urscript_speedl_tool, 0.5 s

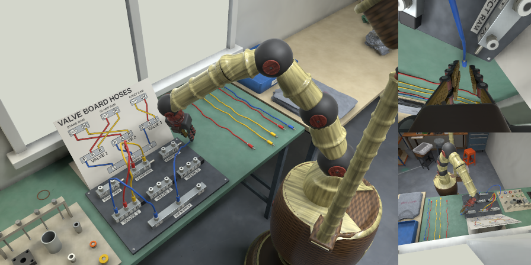R -53 989 1023, 22 90 38, -94 9 32, 22. Base. Camera 1049, 0 69 72, 100 1 0

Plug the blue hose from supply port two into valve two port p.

speedl(in_tool([-0.001, 0.001, 0.065, 0.00, 0.02, 0.02]), a=5)
rq_move(212)
set_base([0.000, 0.000, 0.000])
